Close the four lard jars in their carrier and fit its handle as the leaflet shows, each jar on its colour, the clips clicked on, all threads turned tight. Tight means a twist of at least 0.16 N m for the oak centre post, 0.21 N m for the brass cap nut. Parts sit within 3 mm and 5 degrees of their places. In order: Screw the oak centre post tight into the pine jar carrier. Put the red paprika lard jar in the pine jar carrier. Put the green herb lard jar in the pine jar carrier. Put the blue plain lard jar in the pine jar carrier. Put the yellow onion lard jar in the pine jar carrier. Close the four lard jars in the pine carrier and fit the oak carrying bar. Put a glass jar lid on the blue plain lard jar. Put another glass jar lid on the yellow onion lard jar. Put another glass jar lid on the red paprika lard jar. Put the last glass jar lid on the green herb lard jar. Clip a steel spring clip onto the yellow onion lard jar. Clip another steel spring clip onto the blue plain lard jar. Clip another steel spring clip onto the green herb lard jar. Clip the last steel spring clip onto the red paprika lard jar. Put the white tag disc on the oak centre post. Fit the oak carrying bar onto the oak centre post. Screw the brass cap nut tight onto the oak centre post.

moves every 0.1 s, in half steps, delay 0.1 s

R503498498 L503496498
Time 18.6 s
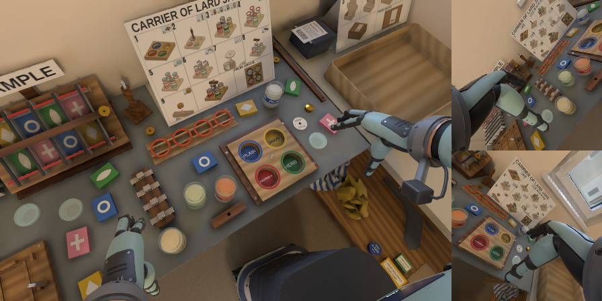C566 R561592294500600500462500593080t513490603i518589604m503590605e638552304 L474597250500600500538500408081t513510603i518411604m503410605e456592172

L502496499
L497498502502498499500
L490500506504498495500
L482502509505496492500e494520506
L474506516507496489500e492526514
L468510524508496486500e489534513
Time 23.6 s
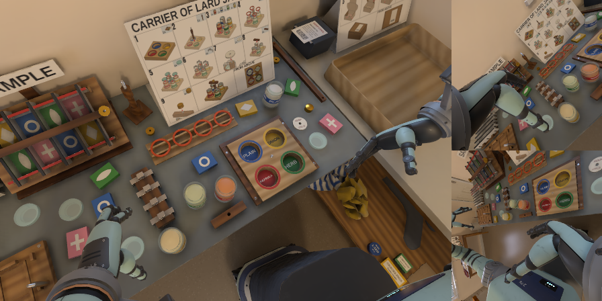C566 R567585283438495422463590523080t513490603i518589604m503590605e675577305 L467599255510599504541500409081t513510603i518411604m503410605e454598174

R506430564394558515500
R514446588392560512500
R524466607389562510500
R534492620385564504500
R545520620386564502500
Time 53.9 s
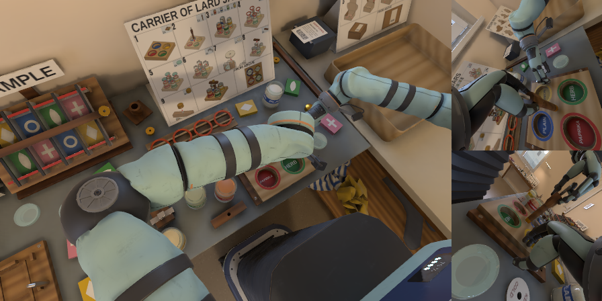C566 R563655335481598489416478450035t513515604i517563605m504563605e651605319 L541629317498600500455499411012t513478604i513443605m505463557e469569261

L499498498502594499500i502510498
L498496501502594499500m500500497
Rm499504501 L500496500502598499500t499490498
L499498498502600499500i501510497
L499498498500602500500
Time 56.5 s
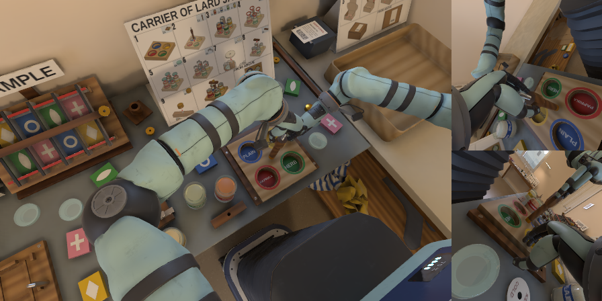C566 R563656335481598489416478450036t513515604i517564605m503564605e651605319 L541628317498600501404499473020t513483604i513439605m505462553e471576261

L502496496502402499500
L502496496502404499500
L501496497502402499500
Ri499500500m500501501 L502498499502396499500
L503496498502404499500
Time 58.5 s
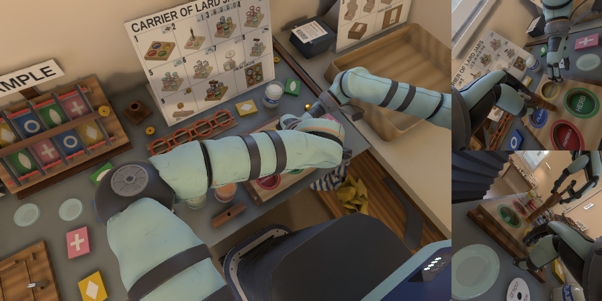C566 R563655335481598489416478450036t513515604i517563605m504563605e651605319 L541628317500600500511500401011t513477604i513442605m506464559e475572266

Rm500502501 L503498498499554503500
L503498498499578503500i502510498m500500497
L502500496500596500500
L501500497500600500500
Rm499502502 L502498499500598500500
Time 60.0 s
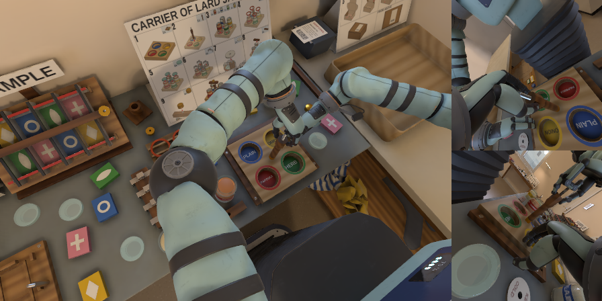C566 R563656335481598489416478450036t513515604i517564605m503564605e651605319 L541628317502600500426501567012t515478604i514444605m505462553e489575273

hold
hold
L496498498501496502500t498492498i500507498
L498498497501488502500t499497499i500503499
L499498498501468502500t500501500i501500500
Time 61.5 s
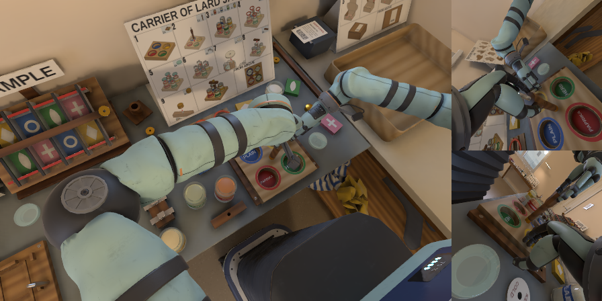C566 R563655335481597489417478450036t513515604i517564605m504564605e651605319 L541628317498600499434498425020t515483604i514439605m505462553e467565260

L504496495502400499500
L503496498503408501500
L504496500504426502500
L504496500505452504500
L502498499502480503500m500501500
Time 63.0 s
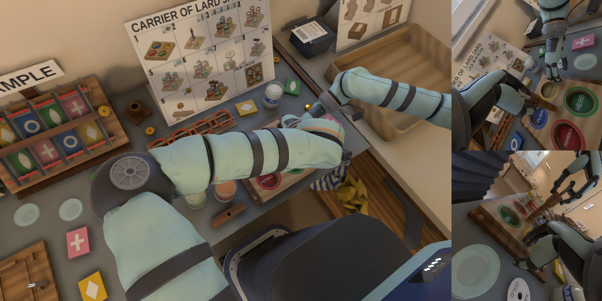C566 R563656335481598489417478450036t513515604i517564605m503564605e651605319 L541628317499600500508500400013t513478604i513440605m505464562e476567267

Rm500503502 L501498502501544502500t500491498
L502498499500568500500t500490498i501511498m500500497
R499508498 L501498497498588501500
Rm499503502 L499498498501596502500t499493498i501507498m500500497
L500498500503594501500t499492498i501508498
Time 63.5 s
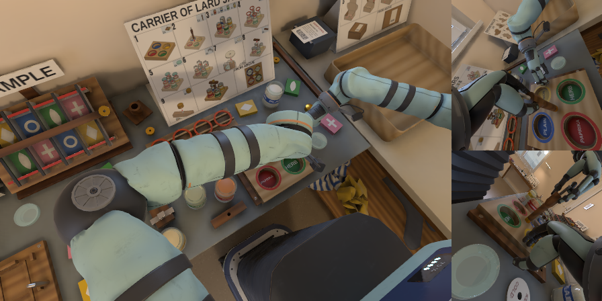C566 R563656335481598489417478450035t513515604i517564605m504563605e651605319 L541628317499600500451499413011t514477604i513442605m505464559e468567261

L500498500503592501500t499490497i501510497
Ri501500500 L499498503501590502500m500500497
L499496503500592500500i502510498
L500496500501598497500m500500497
L500498500502602499500
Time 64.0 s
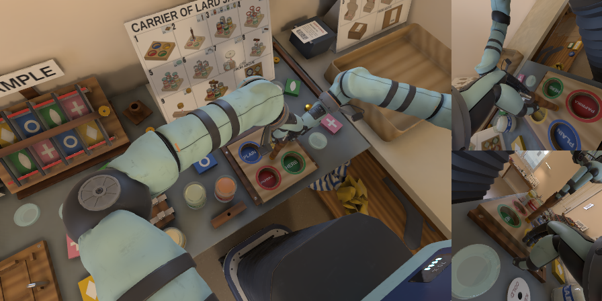C566 R563656335481598489416478450036t513515604i518564605m503564605e651605319 L541628317500600501402500483012t514478604i513443605m505463555e469568262

L499498498501602502500
L499498498499598503500m500499499
L499498498499582503500
L499498498501560502500e558508526
Ri499499500 L496498498501532502500
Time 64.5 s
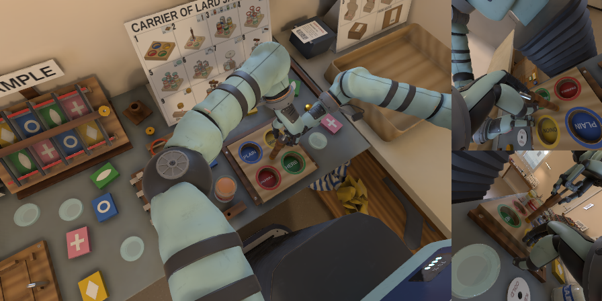C566 R563656335481597489417478450036t513515604i518564605m504564605e651605319 L541628317502600500422502563012t514477604i513443605m505463553e487574272

hold
Rm499503503 Lt498493498i501508498
Lt498494499i501507498
hold
hold
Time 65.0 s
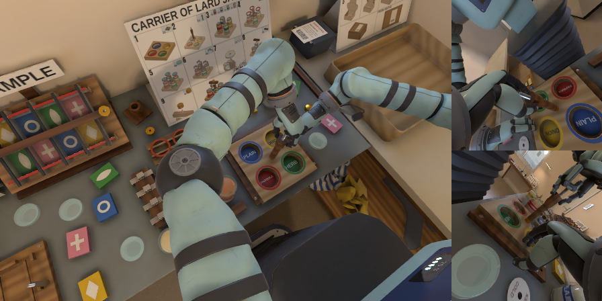C566 R563655335481597489417478450035t513515604i517563605m503564605e651605319 L541628317502600500428501570012t513477604i513442605m505463553e491575274

L497498499
R499508498
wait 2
Ri500501500m499503502 L497498499500496500500t499496499i500505499
L497498499500490500500t500499500i500501500
L497498499500472500500t500501500i500499500
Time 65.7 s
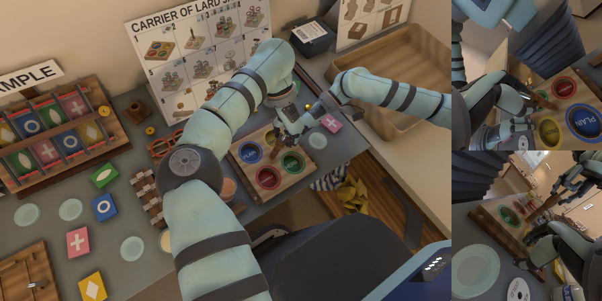C566 R563655335481597489417478450036t513515604i517563605m503564606e651605319 L541628317501600500427501568012t513477604i513442605m505462553e490575273

L497498499500452500500t500502500i500499500
L496498498502430499500t500502500i500498500
Rm499503501 L498498497502414499500t500503500i500498500
L499498498501410497500t500503500i500497500
L499498498501408497500i500499500
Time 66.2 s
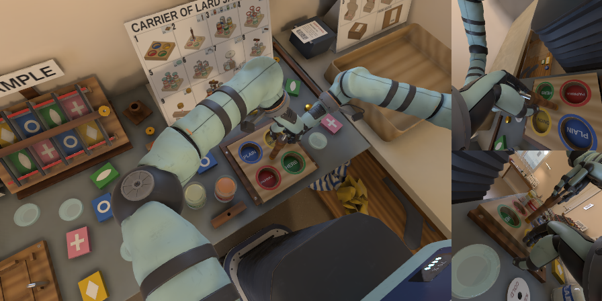C566 R563656335481597489417478450036t513515604i517564605m503564605e651605319 L541628317499600501401499514017t513480604i513439605m505462553e477577266

L501496497501408497500
L501496497501408497500
Rm500503502 L501498497501408497500t500502500m500500501
Ri501499500 L502496496501410497500
L502496496502410499500
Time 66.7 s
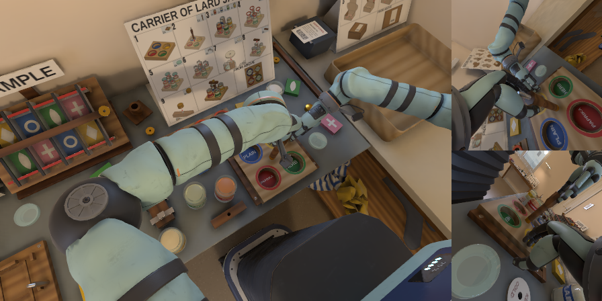C566 R563656335481598489416478450036t513515604i517564605m503564605e651605319 L541629317499600500426499432019t512482604i513438605m505462553e467569260

L502498499502408499500m500501501
R499508498 L502498499502406499500
L502496499500408500500
L502496499501422502500
L502498499501442502500
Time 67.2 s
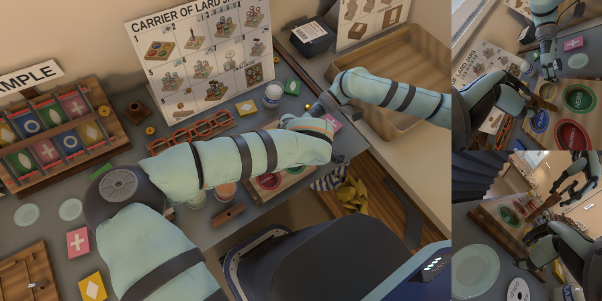C566 R563656335481598489416478450036t513515604i518564605m504563605e651605319 L541628317500600500503500400020t512483604i513438605m505463555e473571264

L502498499501468502500
Ri499499500m499504503 Lm500499500
hold
hold
L502498496t500495500i499505500m500501508
Ri500501500 L504498495498500501500
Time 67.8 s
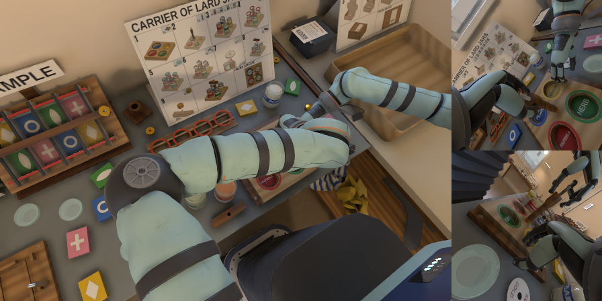C566 R563655335481597489416478450035t513515604i517563605m504563605e651605319 L541628317499600500524501403020t512483604i513438605m505462555e478570268

L504498495498502501500i500505500
Lt500496500i500505500
Rm499505502 L502500499500504500500t501498500i501505499m500499501
L502500499500506500500t500495499i501509498m500499499
L502498499498508501500t501491498i502512497m501500497
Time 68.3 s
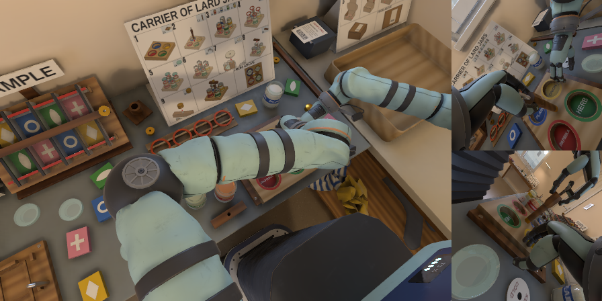C566 R563655335481597489416478450036t513515604i517564605m504563605e651605319 L541628317500600500522500402013t513478604i512442606m505464561e478570268

L502498499498512501500
Rm498505503 L502498499500532500500t501490498i502513497m500500497
L503498498500556500500
L501498497501580502500t500490497i501512497m500500497
L501498497500598500500
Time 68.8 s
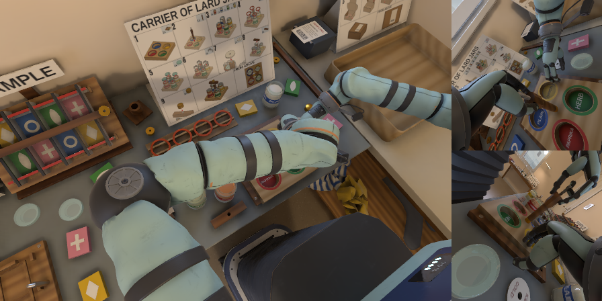C566 R563656335481597489417478450036t513515604i517564605m503563605e651605319 L541628317499600500497500400012t513478604i513443606m505464558e473572264

L501500497500602500500
L501498497500598500500
L500498500501596502500m500500497
Rm499506502 L500498500501594502500
R499506498 L500498500502598499500
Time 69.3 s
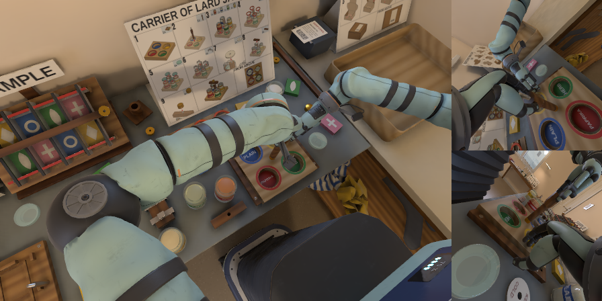C566 R563655335481597489417478450036t513515604i517564605m503564605e651605319 L541629317499600500418499443011t514478604i512443605m505464556e467567260

L497498499501604497500
R499508498 L497498499500606500500
Rm500504502 L499498498501606502500t498489498m500499499
L499498498501596502500
L497498499501578502500
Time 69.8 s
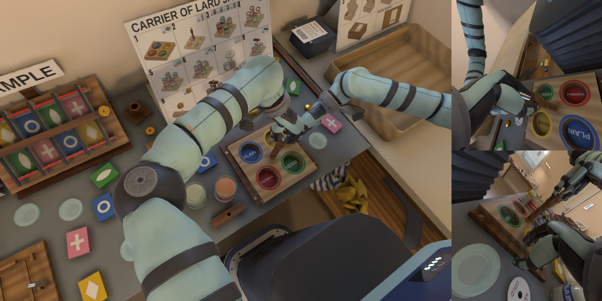C566 R563656336481598489416478450037t513515604i517564605m503565605e651605319 L541628317501600501407501537012t515478604i512444605m505463554e481576269

L496498498501550502500
L496498498501520502500
Lt497491497i502510497m500499499
Rm500502502 Lt497493498i502508498
Lt497493498i502509498m500500499
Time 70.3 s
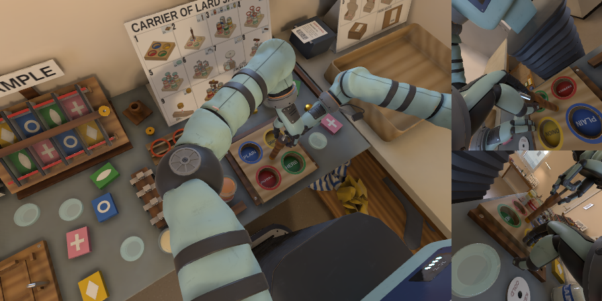C566 R563656336481597489416478450037t513515604i517564605m503565605e651605319 L541628317501600500428501570012t514477604i512443606m505462554e490575273

L497498499501498502500t499497499i500505499
L499498498500494500500t501500500i499500500m500501500
L499498498502478499500t501501500i499499500
L497498499502454499500t501501500i500499500e460500480
Rm500502502 L496498498500430500500t500502500i500498500
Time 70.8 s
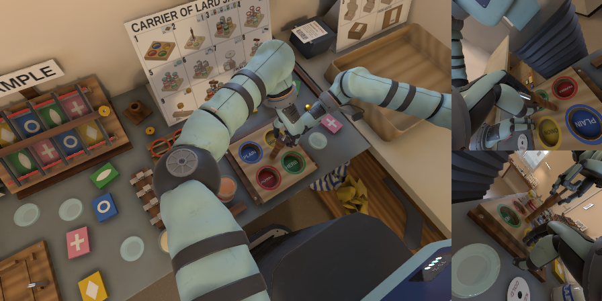C566 R563656336481597489416478450036t513515604i517564605m503565605e651605319 L542628317501600501423500564014t514479604i512442606m505463553e489575273

L498496497500410500500t500503500i500497500
Rm500501502 L500496496502400499500t500504500i501496499m500501503
L498496497501396497500t499504500i500497500m500501507
L500498496501400497500m500499506e452454471
L501498494502406499500m500500505
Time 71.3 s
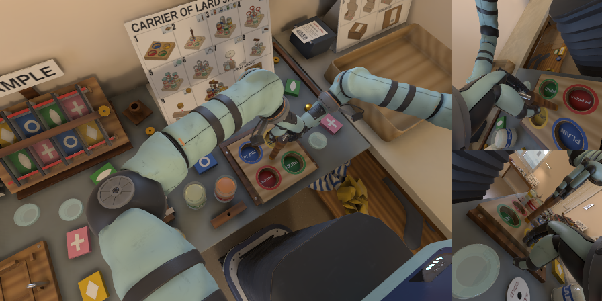C566 R563656335481597489416478450036t513515604i517564605m504564605e651605319 L541628317498600500401499485019t514483604i513437605m505464556e471573262

L501496494501410497500m500499506e486456492
L504496495501412497500m500499506e493508493
Rm499502502 L504498495501410497500m500499505
L502496496502404499500
L503496498503400501500
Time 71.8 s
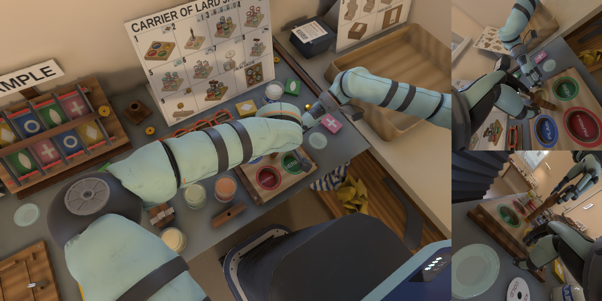C566 R563655335481597489416478450036t513515604i517564605m504564605e651605319 L541628317499600499449499414022t513484604i512436606m505463565e468567260

L504496500503412501500m500500502
L504496500503434501500m500500501
L502496499501462502500m500500499
R499508498
Rm500502502 Lm500500498
